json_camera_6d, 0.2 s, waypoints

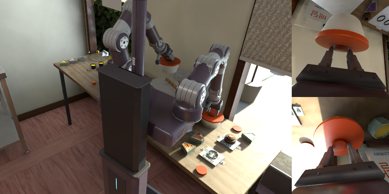R 444 98 1488, 17 62 76, -83 -33 45, 45. L 151 -259 1470, 43 25 87, -80 -35 49, 44. Base. Camera 946, 5 -85 -53
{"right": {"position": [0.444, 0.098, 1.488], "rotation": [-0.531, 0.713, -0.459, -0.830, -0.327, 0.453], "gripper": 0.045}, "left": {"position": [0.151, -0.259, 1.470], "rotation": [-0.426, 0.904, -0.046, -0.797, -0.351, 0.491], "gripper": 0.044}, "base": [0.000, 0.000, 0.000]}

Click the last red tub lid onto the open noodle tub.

{"right": {"position": [0.442, 0.116, 1.497], "rotation": [-0.535, 0.700, -0.473, -0.830, -0.330, 0.450], "gripper": 0.035}, "left": {"position": [0.153, -0.260, 1.471], "rotation": [-0.426, 0.903, -0.046, -0.797, -0.351, 0.491], "gripper": 0.034}, "base": [0.000, 0.000, 0.000]}
